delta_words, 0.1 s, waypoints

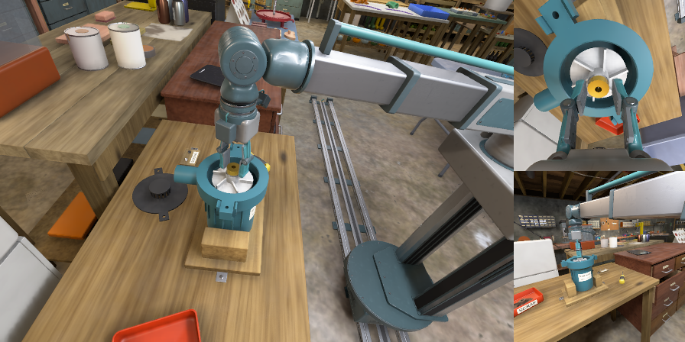R -9 367 400, 0 100 0, 87 0 -50, 36. Base. Camera 607, 8 69 72, 99 -11 0

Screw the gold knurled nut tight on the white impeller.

R up 1 ccw 51 close 1 B500500500
